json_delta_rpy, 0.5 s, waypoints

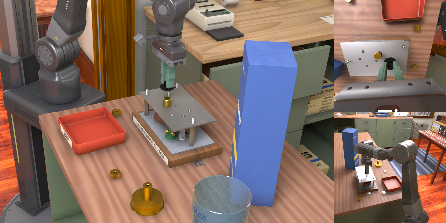R 574 -27 160, 0 0 -100, -93 37 0, 17. Base. Camera 1363 -1047 850, -52 68 -52, 78 63 3

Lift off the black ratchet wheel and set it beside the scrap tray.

{"arm": {"position": {"x": -17.7, "y": -178.3, "z": -12.0}, "rotation": {"roll": 0.0, "pitch": 0.1, "yaw": 0.0}, "grip": 0.00}}
